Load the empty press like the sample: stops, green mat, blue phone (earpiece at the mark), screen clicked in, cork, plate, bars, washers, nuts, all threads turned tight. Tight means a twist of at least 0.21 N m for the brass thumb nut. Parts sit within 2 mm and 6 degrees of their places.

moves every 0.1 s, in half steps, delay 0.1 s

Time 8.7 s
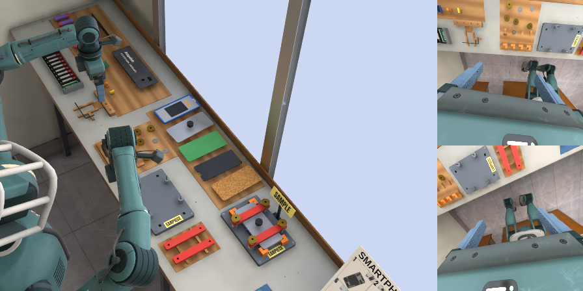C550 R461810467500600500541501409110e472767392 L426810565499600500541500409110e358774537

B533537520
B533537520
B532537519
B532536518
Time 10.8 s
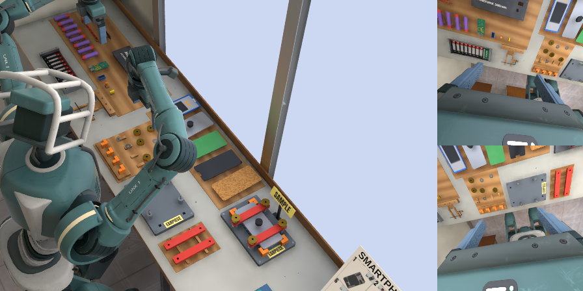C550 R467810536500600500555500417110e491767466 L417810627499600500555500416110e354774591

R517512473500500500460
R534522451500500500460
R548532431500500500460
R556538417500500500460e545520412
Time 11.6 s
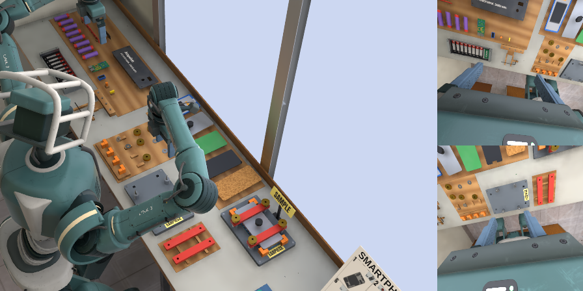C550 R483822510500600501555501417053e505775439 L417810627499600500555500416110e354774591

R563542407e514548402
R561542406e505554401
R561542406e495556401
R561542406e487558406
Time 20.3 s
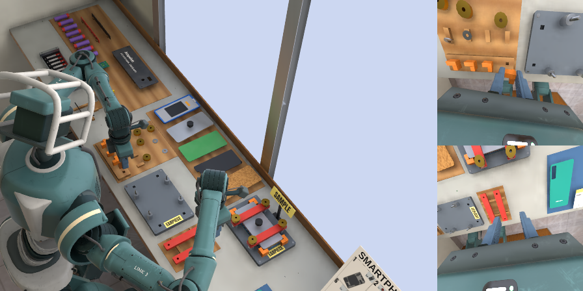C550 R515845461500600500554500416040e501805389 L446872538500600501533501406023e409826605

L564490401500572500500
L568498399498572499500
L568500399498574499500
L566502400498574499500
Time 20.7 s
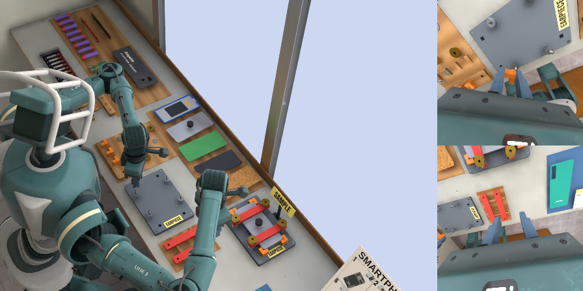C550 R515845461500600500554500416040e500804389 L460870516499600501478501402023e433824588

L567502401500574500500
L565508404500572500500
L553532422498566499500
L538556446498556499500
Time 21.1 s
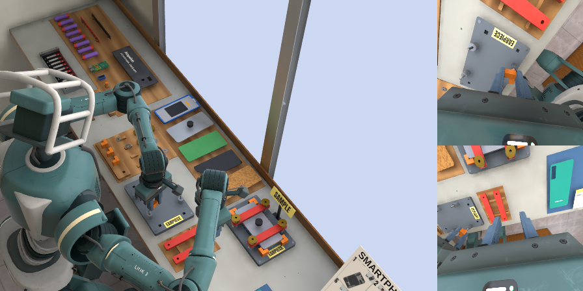C550 R515845461500600500554500416040e500804389 L474871495499600502429500429023e449823567

L522554474498534499500
L507540493498514499500
L502522501
hold
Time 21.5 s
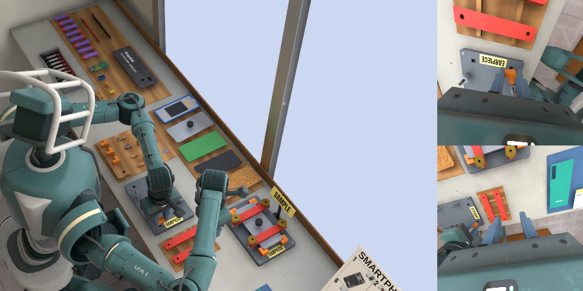C550 R515845461500600500554500416040e500804389 L478882489499600501415500447023e451828559

hold
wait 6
L502500501
L503502502498498499500
L503502502
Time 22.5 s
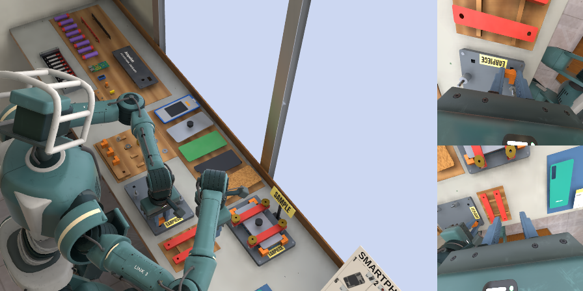C550 R515845461500600500554500416040e500805389 L478882490499600501416500446023e451829559

L502502501
L500504500
L500508500
L500510500
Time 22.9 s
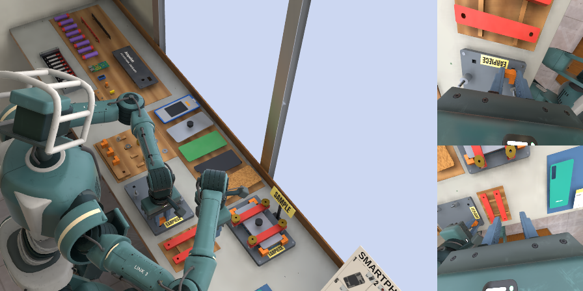C550 R515845461500600500554500416040e500805389 L478883490500600500416500446023e451829560

L500510500
L500508500
L500510500
L500508500
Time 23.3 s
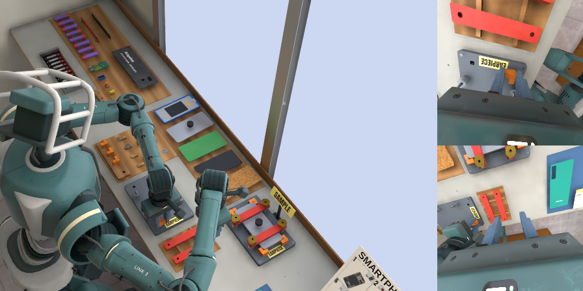C550 R515845461500600500554500416040e500805389 L478885490500600500416500446023e451830560

hold
hold
L500502500500500500510
L500502500500500500508
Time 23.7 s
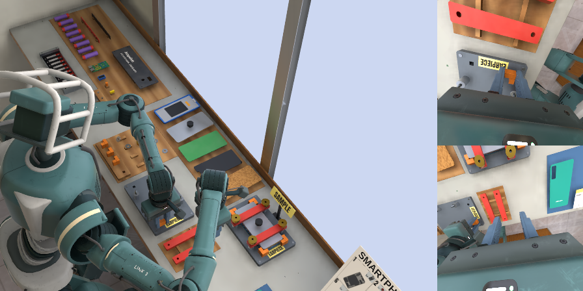C550 R515845461500600500554500416040e500804389 L478885490500600500416500446023e451831560

hold
hold
L500490500
L500476500e504480498
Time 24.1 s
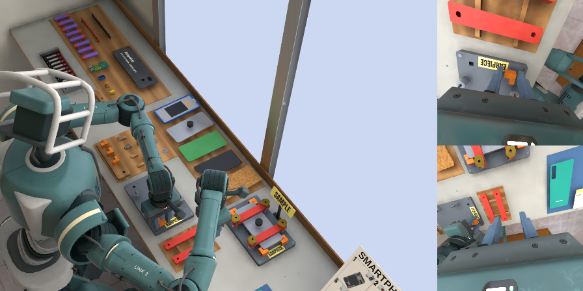C550 R515845461500600500554500416040e500805389 L478885490500600500416500446031e451831560

L491460511
L476444532
L459448559
L442472582
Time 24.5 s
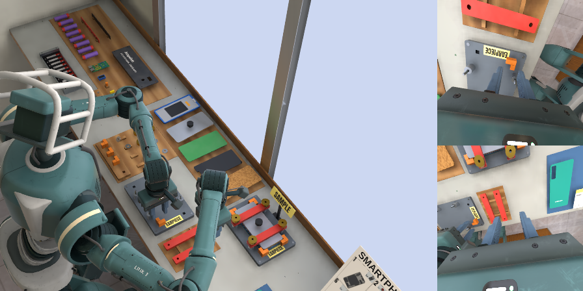C550 R515845461500600500554500416040e500805389 L475876495500600500416500446031e450826564

L432494597
L430500600
L430502600
L430502600
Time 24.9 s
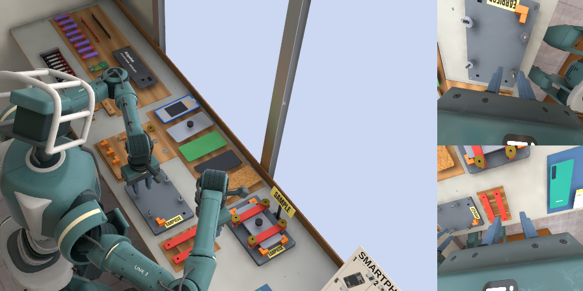C550 R515845461500600500554500416040e500805389 L460873516501600500416500446031e437825584

L428502599502502501500
L428502599e381492575
L433504595
L438508588
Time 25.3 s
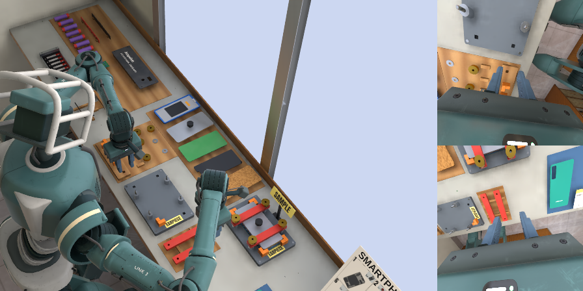C550 R515845461500600500554500416040e500805389 L444874537501600500416501446031e414825602

L451516568
L473524537
L491522513
hold
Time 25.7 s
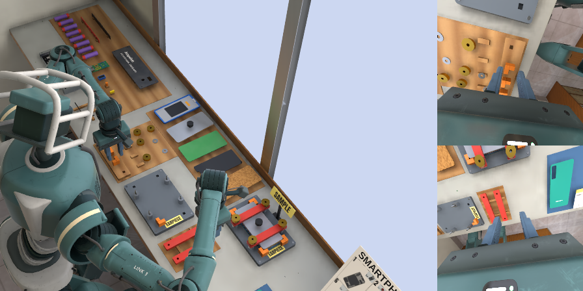C550 R515845461500600500554500416040e500805389 L436877549500600500416500446031e392826610

hold
hold
hold
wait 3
L501514498
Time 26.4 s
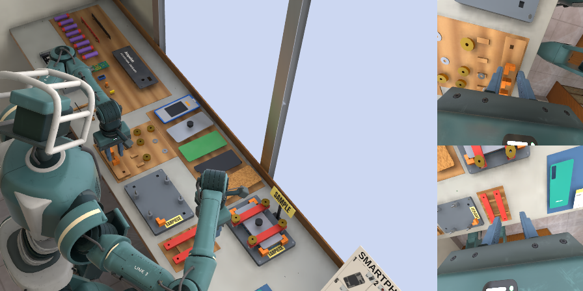C550 R515845461500600500554500416040e500805389 L436878550500600500416500446031e391826610

L501528498
L500532500500498500500
L500530500
L500520500
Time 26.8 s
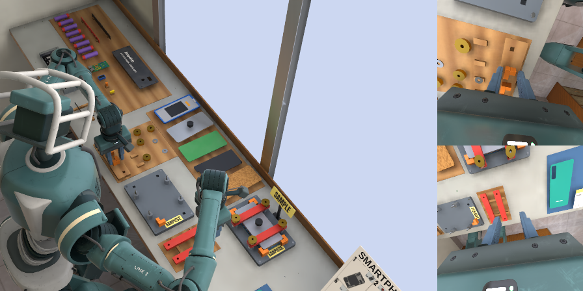C550 R515845461500600500554500416040e500805389 L436884549500600500416500446031e391829609

L500508500
L500502500
hold
L500500500500500500489
hold
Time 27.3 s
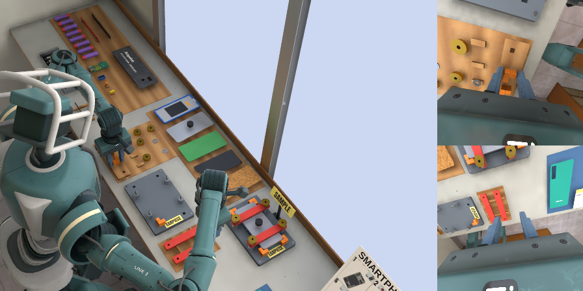C550 R515845461500600500554500416040e500805389 L436886549500600500416500446031e391830609

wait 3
L500500500500500500496
hold
hold
L500486500
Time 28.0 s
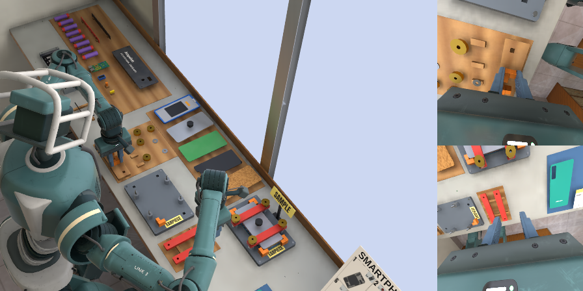C550 R515845461500600500554500416040e500805389 L436885549500600500416500446023e391830609

L501466498
L511442490
L526426479
L553444456e592466476
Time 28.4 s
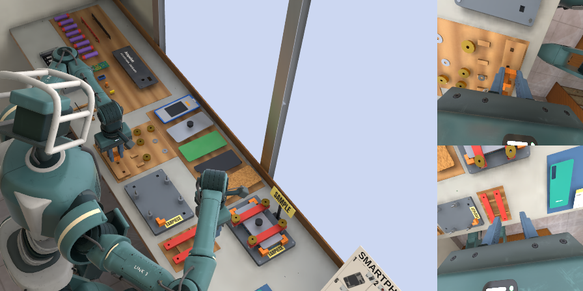C550 R515845461500600500554500416040e500805389 L438876548500600500416500445023e393827609

L577472433
L588490424
L589496422
L589500422
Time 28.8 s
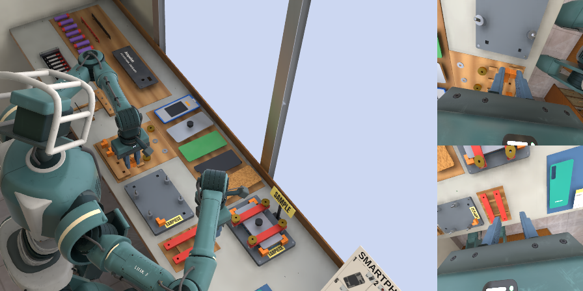C550 R515845461500600500554500416040e500805389 L454870534499600501416500446023e417822601

L591502423
L592502424498500499500
L592500424
L591502423
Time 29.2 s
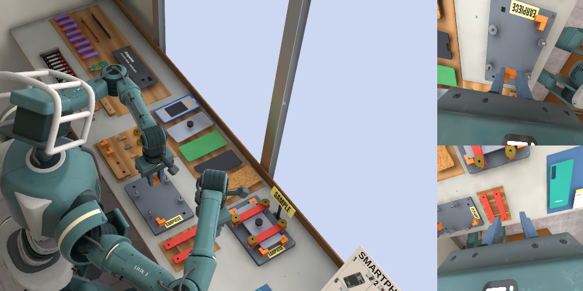C550 R515845461500600500554500416040e500805389 L474870517499600500416499445023e437822584

L589510426e555492412
Re500498500 L573534440
L553554458
L529554481
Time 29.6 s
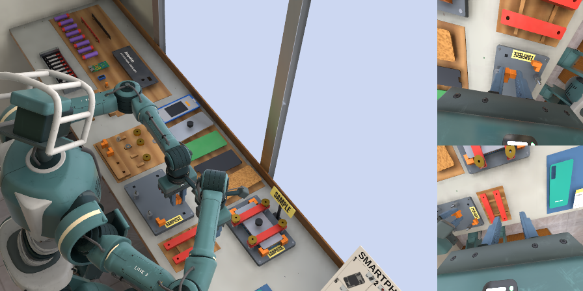C550 R515845461500600500554500416040e500805389 L491874502499600500416499445023e449821565

L510542495
L502522501
hold
hold
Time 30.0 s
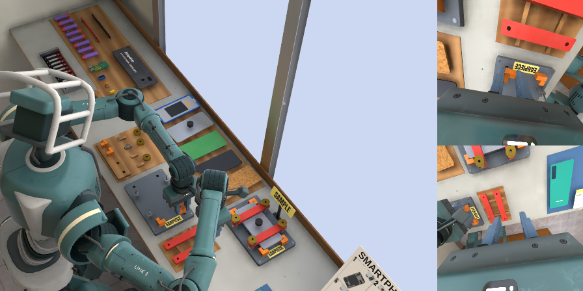C550 R515845461500600500554500416040e500805389 L494882500500600500416500446023e451826561

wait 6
L502502501
L502506501
L500510500
L500510500
